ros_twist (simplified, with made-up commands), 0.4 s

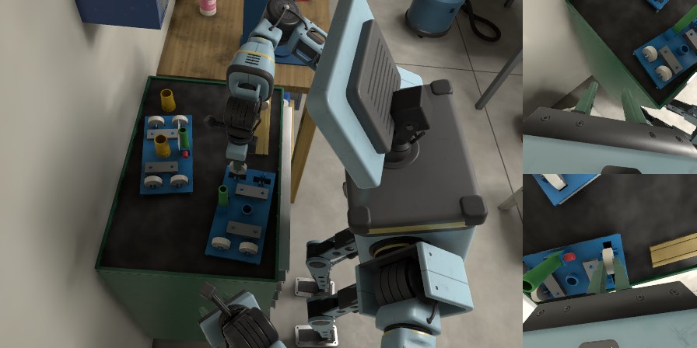R 403 -118 85, 0 0 -100, -12 -99 0, 15. L 424 281 124, 35 -44 -83, -79 -61 -1, 44. Base. Camera 381 518 1023, -4 -54 -84, -100 -4 7

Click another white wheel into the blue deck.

right_twist: {linear: {x: 0.002, y: 0.003, z: -0.038}, angular: {x: -0.02, y: 0.00, z: 0.00}}
right_gripper: {position: 0.000}
left_twist: {linear: {x: 0.000, y: 0.000, z: 0.000}, angular: {x: 0.00, y: 0.00, z: 0.00}}
left_gripper: {position: 0.044}
cmd_vel: {linear: {x: 0.000, y: 0.000}, angular: {z: 0.000}}
